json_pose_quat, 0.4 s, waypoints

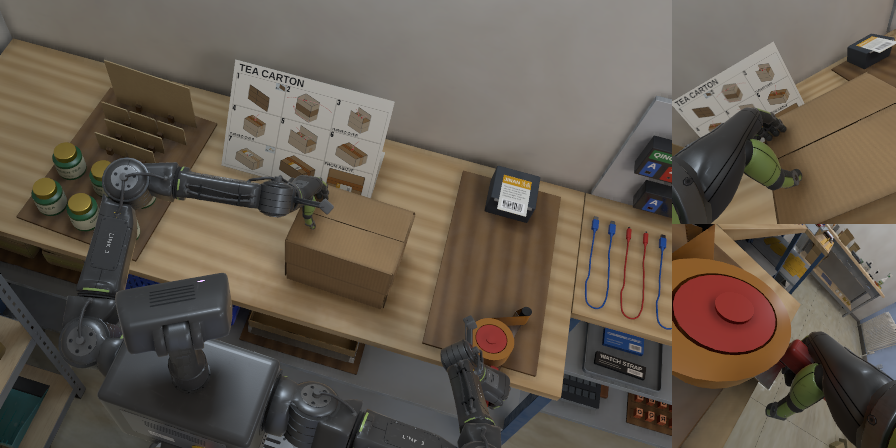R 313 -580 -17, 0 0 -100, 9 -100 0, 18, tips 11 -3 124, 19 30 85, 5 30 79, -8 26 78, -18 27 81. L 524 -80 209, 4 -24 -97, -100 1 -5, 67, tips 16 -9 124, 21 -90 126, 4 -91 125, -12 -89 121, -28 -93 108. Base. Camera -322 -288 1582, 51 10 -85, 29 -95 7
{"right": {"position": [0.313, -0.580, -0.017], "rotation": [0.002, -0.999, -0.044, 0.002], "gripper": 0.018, "thumb": [0.011, -0.003, 0.124], "index": [0.019, 0.030, 0.085], "middle": [0.005, 0.030, 0.079], "ring": [-0.008, 0.026, 0.078], "little": [-0.018, 0.027, 0.081]}, "left": {"position": [0.524, -0.080, 0.209], "rotation": [0.067, 0.695, -0.709, 0.100], "gripper": 0.067, "thumb": [0.016, -0.009, 0.124], "index": [0.021, -0.090, 0.126], "middle": [0.004, -0.091, 0.125], "ring": [-0.012, -0.089, 0.121], "little": [-0.028, -0.093, 0.108]}, "base": [0.000, 0.000, 0.000]}

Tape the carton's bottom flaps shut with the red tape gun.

{"right": {"position": [0.314, -0.579, -0.017], "rotation": [0.004, -0.999, -0.044, 0.003], "gripper": 0.000, "thumb": [0.011, 0.038, 0.123], "index": [0.019, 0.032, 0.078], "middle": [0.005, 0.030, 0.075], "ring": [-0.009, 0.025, 0.073], "little": [-0.015, 0.028, 0.081]}, "left": {"position": [0.524, -0.081, 0.199], "rotation": [0.069, 0.692, -0.712, 0.098], "gripper": 0.070, "thumb": [0.015, -0.006, 0.124], "index": [0.021, -0.089, 0.126], "ring": [-0.013, -0.091, 0.122]}}
